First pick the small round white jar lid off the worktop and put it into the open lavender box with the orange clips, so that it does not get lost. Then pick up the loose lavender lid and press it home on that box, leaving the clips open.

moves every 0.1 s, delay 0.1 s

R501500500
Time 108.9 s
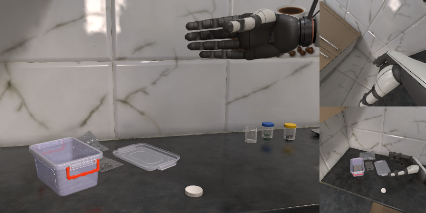C512 R533494434407507464464501593136t521485675i530648677m506649678r482650673l460647646e642459337

Ri499500500m500498500
Ri497500500m500473498r500485502l500497502
Ri494500500m501437479r501441491l502469509
Ri493500499m502423446r502416458l509424494
Rm503445439r503429424l510414454
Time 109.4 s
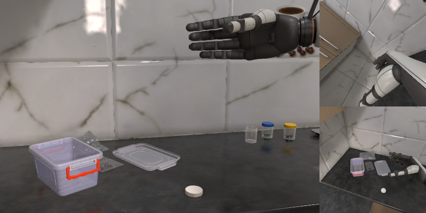C512 R533494434407507464464501593118t521485675i525648677m506600666r483608670l462627654e642459337

Rm502477457r501468434l507445436
Rr501494465l501486451
Rm500498491l501501481
Ri499501500m500500493r501500497l501501491
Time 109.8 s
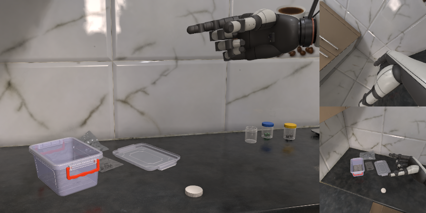C512 R533494434407507464464501593097t521484675i522643678m509562612r485557596l469555591e642459337

R500505501504500498500t500506501i499496500
R499515501509499494500t500511501i500490500
R498523500515498489500t500513501i500488500
R498527500521497486500t500513500i500489500
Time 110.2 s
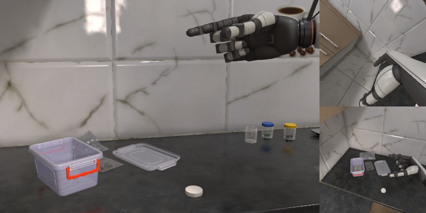C512 R532499434408516464463495593084t522493676i521635678m509562606r486557594l470555585e641458339

R498526500523496486500t500512500i500488500
R498525499524495486500t500512500i500488500
R498524499524494486500t500513500i500489500
R498524499524492486500t500512500i500488500
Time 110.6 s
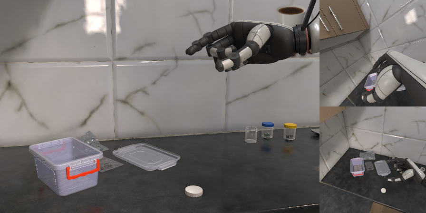C512 R532512434417547470453472584061t522508677i521620678m509562605r486557594l470555585e641457341

R497523499523491486500t500511500i500489500
R497523499524491486500t500510500i500495500
R497523499523490487500t500499500i500498500
R497523499523489488500t500508499i501489498m500500498r500501498l500501498
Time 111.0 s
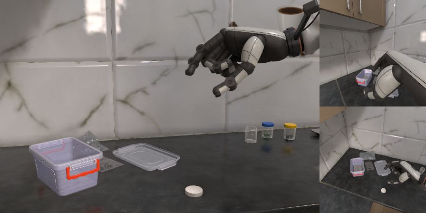C512 R531525434435574483434455560043t522522677i521610678m509562605r486557594l470555585e641455346

R497524499523488488500t500501500i500498500m500499500r500501500l500501500
R497525498523487488500t500506500i500495500m500499500
R497525498522487488500t500500501i499505501m500500501
R497527499521486488500r500500501
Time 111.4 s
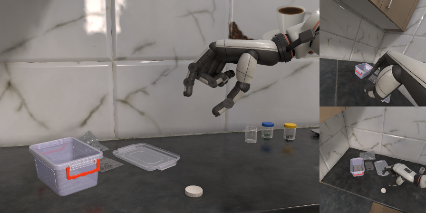C512 R530536434450586498418453533036t522525676i522604678m509561605r486558593l470556585e641454351

R497528500520485488500
R497530500520484488500
R497531500519483488500
R498533500518483488500
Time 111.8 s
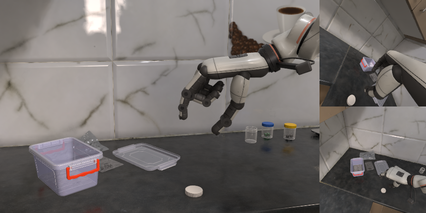C512 R529549435465592517407464500039t522525677i521608678m509562605r486557594l470556585e637452359

R497538500518482488500
R497541501516481488500
R497547503512482488500
R496550505507486489500
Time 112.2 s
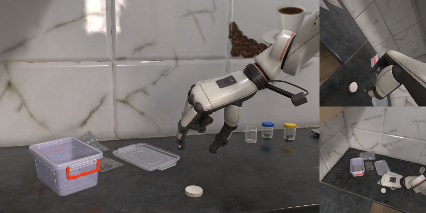C512 R528566437475591532407487467039t522525677i521608678m509562605r486557594l470556585e628451371

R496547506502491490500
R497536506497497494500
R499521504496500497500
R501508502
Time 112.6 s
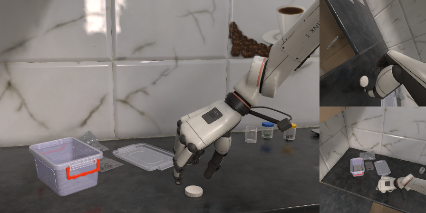C512 R526585439484594531410499456039t522525677i521608678m509562605r486557594l470556585e615453384

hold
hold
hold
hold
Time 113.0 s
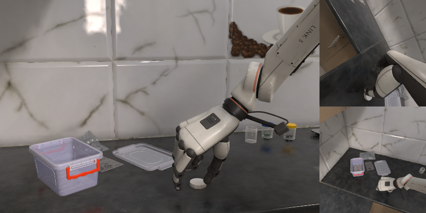C512 R526586439484594530410499457039t522525677i521608678m509562605r486557594l470556585e615453385

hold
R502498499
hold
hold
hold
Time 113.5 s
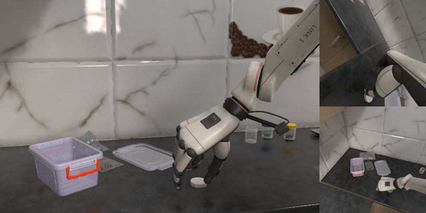C512 R526586439484594530410499457039t522525677i521608678m509562605r486557594l470556585e615453384

R504497507501502501500
R507494515501504501500
R511495524500505501500
R512499528500506500500
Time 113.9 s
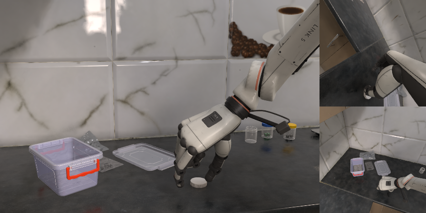C512 R528584444484594532408498460039t522525677i521608678m509562605r486557594l470556585e616453385

R510504523500506499500
R507506516500504499500
R504504507
hold
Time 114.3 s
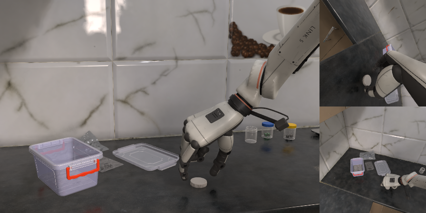C512 R532586453487594532406499466039t522525677i521608678m509562605r486557594l470556585e614454389

hold
hold
hold
R500500501
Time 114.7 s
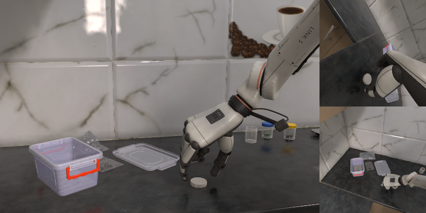C512 R532586453487594532406499466039t522525677i521608678m509562605r486557594l470556585e614454388

R499502501500501500500
R499503501
R499503501
R500504501
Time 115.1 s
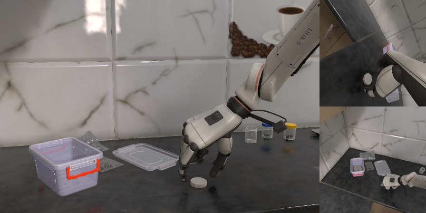C512 R531588454488594532406499467039t522525677i521608678m509562605r486557594l470556585e613454390

R500504500
R501504500
R501504499
R501505499
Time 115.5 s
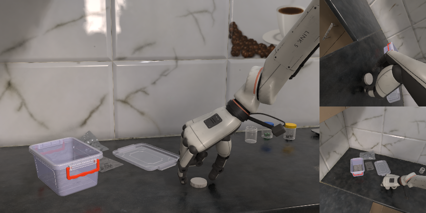C512 R531590454488594532406499467039t522525677i521608678m509562605r486557594l470556585e612455391

R501505500500500500500
R501499500
Rt501500500
hold
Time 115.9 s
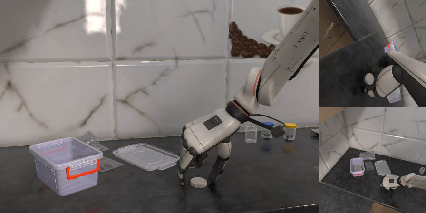C512 R531590453488594532405500467039t521525677i521608678m509562605r486557594l470556585e612455391

hold
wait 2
R501500500t500505500i500496500
R501501500t500506500i500494500
Rt500506500
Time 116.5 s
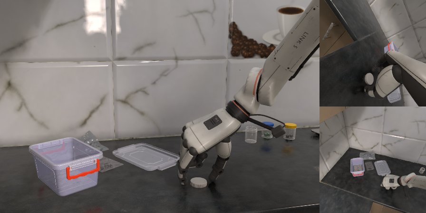C512 R531590454488594532405499467037t521526677i521606678m509562605r486557594l470556585e612455391

Rt500506500i500494500
Rt501506500i500494500
Rt501506500i500494500
Rt501506500i500493500
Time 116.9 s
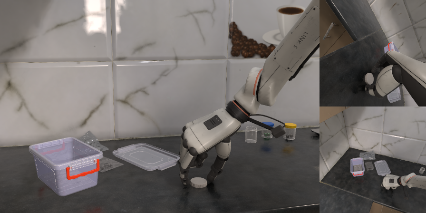C512 R531590454488594532405499467029t520531677i521601678m509562605r486557594l470556585e612455391

Rt501506499i500493499
Rt501507499i500493499
Rt501502500i500498500
Rt501505499i500495499m500500499r500500499l501500499
Rm500500496r500500496l501500496
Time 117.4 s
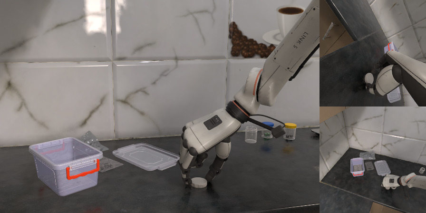C512 R531590454488594532406499467023t520535677i521596678m509562605r486557594l470556585e612455391

R501500499i500494499m500500495
R501494499t501505499m500500495r500500496l500500496
R501486499500500501500m500500496r500501496l500501497
R499473499501500503500
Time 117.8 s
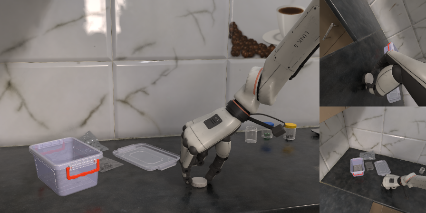C512 R531587453487594533406498467022t521535677i521595678m509562598r486558588l470557579e613454390

R495465499502500503500
R486458500500501502500
R476456502495502500500
R466460504492504497500
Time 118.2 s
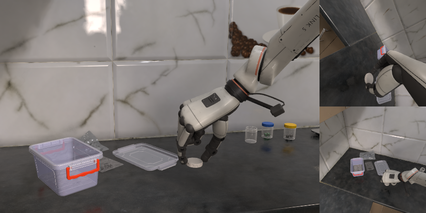C512 R525571453485594531405495469022t521535677i521595678m509562598r486558587l470557579e618452383

R458466505491505495500
R453472506491506493500
R451477506492508491500
R448481506495512490500
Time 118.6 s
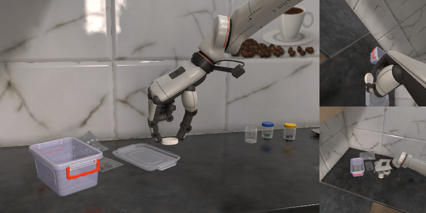C512 R505559455498598519403503477022t521535677i521595678m509562598r486558587l470557579e607455390

R448485505497514490500
R450489505500516492500
R449492506502519493500
R448494505505522495500
